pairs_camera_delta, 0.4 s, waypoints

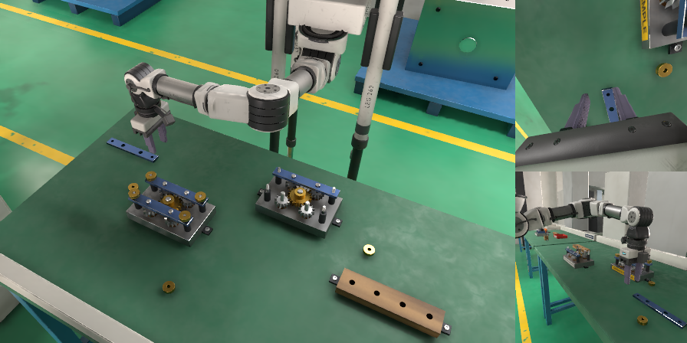R -292 -82 1208, 1 69 73, -47 65 -60, 43. Base. Camera 887, -1 -69 -73

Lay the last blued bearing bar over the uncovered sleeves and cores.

position x=-98 y=-12 z=+47 rotation rx=-0.1 ry=-0.2 rz=+0.3
